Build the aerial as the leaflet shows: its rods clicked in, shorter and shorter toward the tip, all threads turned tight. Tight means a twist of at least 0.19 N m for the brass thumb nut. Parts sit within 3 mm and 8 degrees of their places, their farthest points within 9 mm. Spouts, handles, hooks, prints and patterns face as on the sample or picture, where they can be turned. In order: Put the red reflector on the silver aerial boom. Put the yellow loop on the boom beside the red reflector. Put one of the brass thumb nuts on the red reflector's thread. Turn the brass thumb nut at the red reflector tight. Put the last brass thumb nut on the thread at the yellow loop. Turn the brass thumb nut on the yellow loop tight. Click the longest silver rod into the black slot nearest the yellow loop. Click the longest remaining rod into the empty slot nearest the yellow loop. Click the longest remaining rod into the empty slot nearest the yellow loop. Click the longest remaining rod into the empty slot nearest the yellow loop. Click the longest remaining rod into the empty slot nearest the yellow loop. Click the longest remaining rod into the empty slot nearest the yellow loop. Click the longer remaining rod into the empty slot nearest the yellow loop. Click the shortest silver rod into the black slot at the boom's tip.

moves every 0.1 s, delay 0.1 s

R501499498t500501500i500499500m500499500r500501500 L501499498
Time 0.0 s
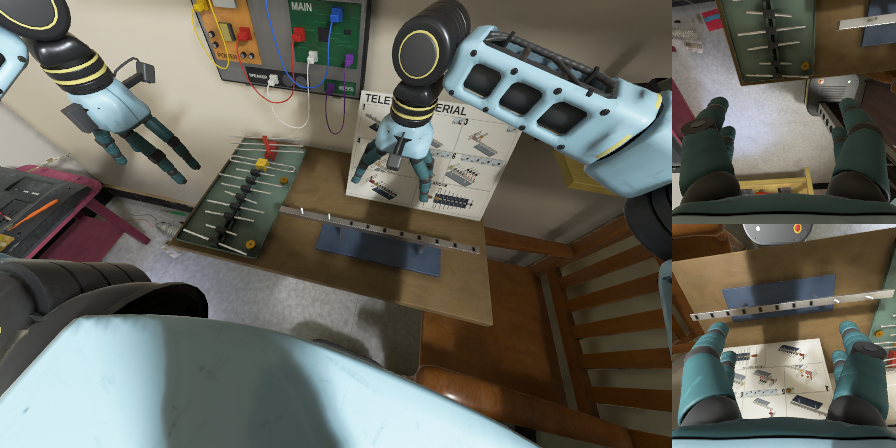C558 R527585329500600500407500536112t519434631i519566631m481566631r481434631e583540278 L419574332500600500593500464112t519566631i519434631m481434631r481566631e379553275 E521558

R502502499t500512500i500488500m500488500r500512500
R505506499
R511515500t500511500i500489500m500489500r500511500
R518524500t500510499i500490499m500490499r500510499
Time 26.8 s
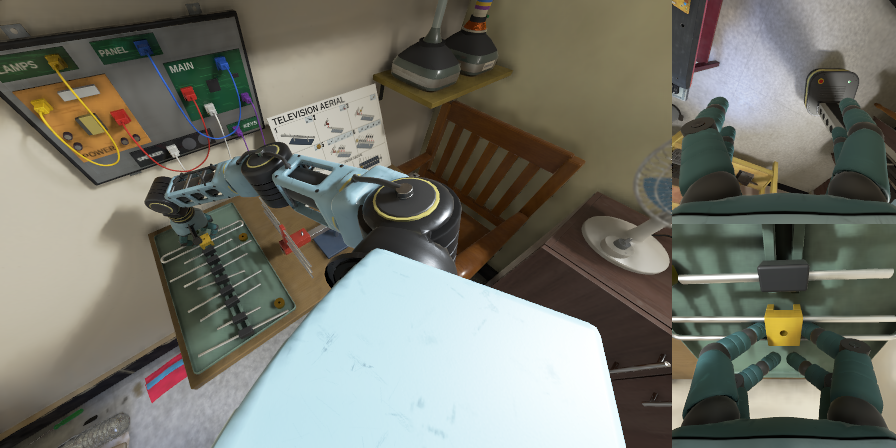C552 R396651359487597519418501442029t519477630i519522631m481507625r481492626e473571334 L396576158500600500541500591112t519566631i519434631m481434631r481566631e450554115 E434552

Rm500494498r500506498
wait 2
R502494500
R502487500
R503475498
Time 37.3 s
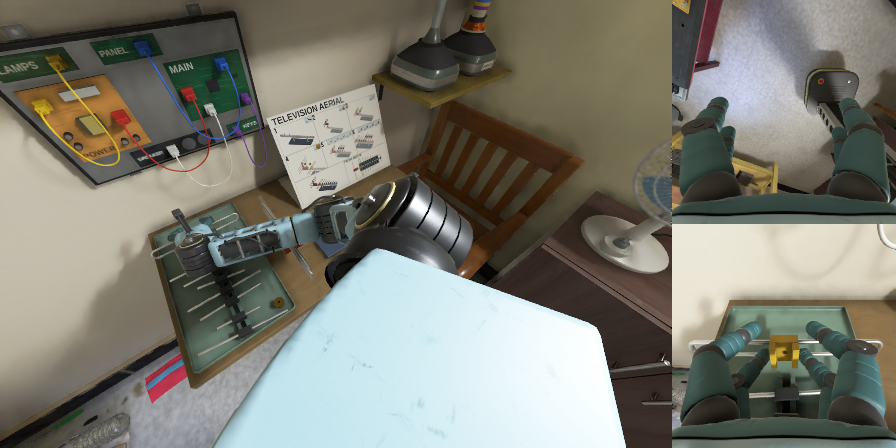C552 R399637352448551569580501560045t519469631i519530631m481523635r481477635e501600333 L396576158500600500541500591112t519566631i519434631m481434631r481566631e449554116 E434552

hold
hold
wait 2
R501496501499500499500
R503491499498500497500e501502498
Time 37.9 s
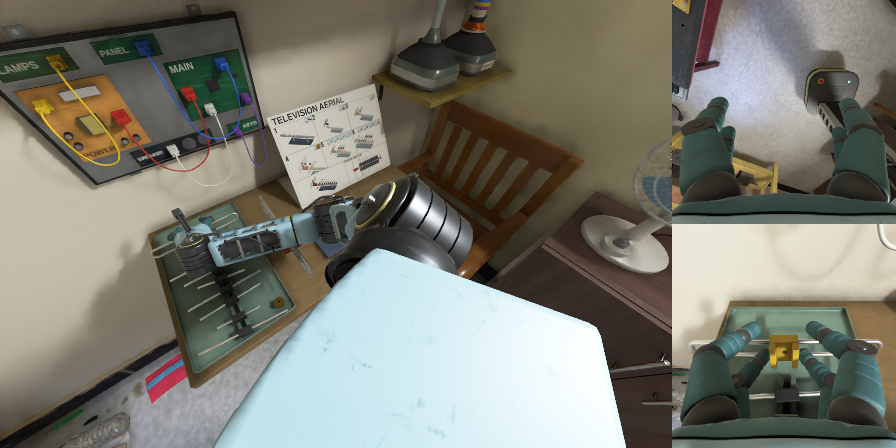C552 R399636353448551569580501560045t519469631i519530631m481523635r481477635e501600333 L396576158500600500541500591112t519566631i519434631m481434631r481566631e449554116 E434552

R507483492496496490500e502503497
R513477484494491481500e502503496
R518474478496483471500e499496503
R519476476498475464500
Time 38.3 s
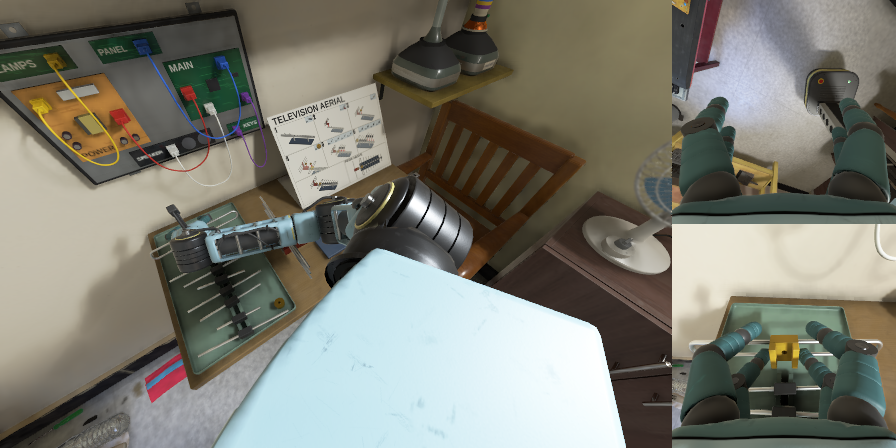C552 R401633350451558565578496562045t519469631i519530631m481523635r481477635e503601331 L396576158500600500541500591112t519566631i519434631m481434631r481566631e450554114 E434552

R518480478501467460500
R515484482503462459500
R512486486506458461500
R510488490508455464500
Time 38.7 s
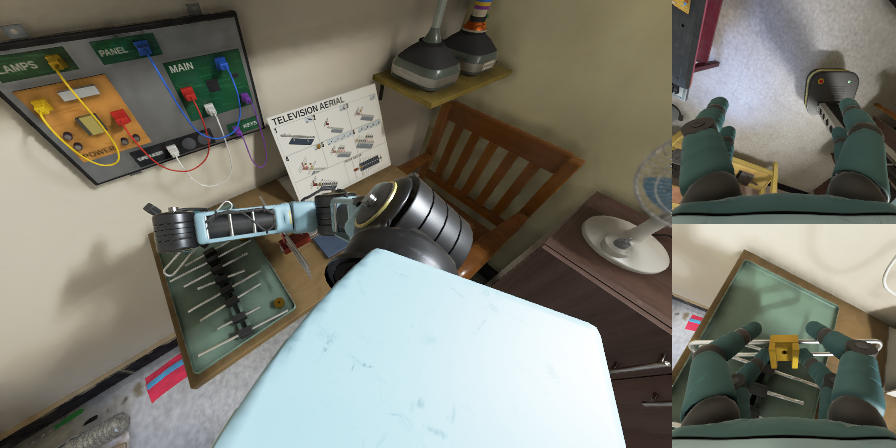C552 R406627343460576551550471582045t519469631i519530631m481523635r481477635e500597335 L396576158500600500541500591112t519566631i519434631m481434631r481566631e450554115 E434552

R507489493511453467500
R505491497513451470500e492475516
R503492499515451472500
R502493501516451474500
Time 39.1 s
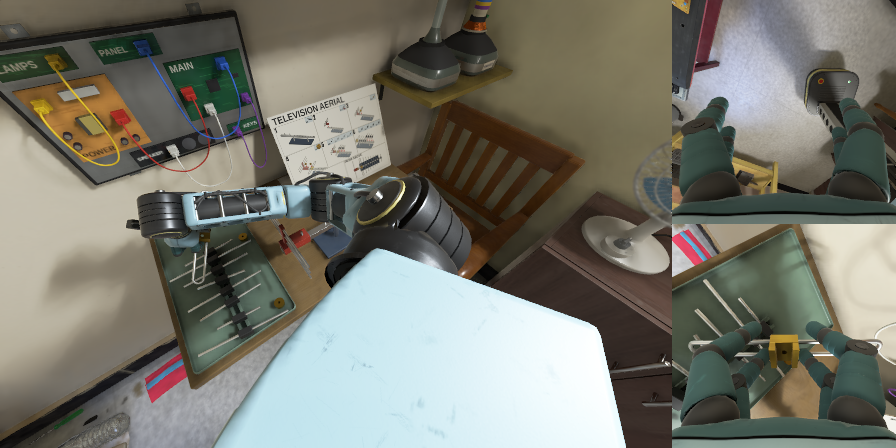C552 R408624340468585542491453588045t519469631i519530631m481523635r481477635e498590340 L396576158500600500541500591112t519566631i519434631m481434631r481566631e450554115 E434552

R501494501517451475500
R501495502517450476500
R501495501517450476500
R502496501517450477500
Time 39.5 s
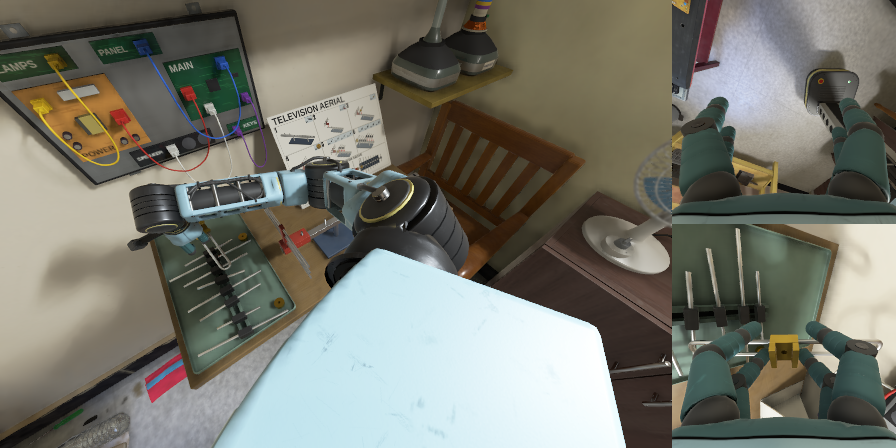C552 R408622340469586541437450559045t519469631i519530631m481523635r481477635e497584344 L396576158500600500541500591112t519566631i519434631m481434631r481566631e450554115 E434552

R501496501517450477500
R501496501518450477500
R501496501518450477500
R501497501518450477500e498482507
